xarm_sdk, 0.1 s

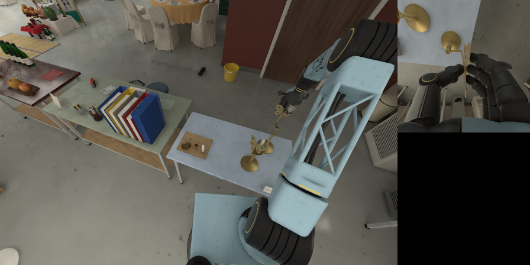R 779 -313 398, 11 -2 -99, 98 -17 11, 3, tips 0 -11 172, 30 12 176, 0 16 178, -30 12 177. Base. Camera 13 208 1133, 59 4 -81, 7 -100 0
arm.set_servo_cartesian([778.6, -313.4, 397.7, 173.7, 0.2, 80.0])
arm.set_gripper_position(16)
arm.move_thumb(0.0, -10.5, 172.4)
arm.move_index(30.3, 12.2, 176.5)
arm.move_middle(0.0, 15.7, 177.7)
arm.move_ring(-30.3, 12.0, 177.0)
base.move(0.0, 0.0, 0.0)

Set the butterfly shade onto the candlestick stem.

arm.set_servo_cartesian([777.7, -314.5, 395.3, 173.8, 0.2, 80.0])
arm.set_gripper_position(0)
arm.move_thumb(0.0, 7.4, 163.3)
arm.move_index(30.3, 1.8, 172.5)
arm.move_middle(0.0, -1.1, 169.9)
arm.move_ring(-30.3, 2.9, 173.4)
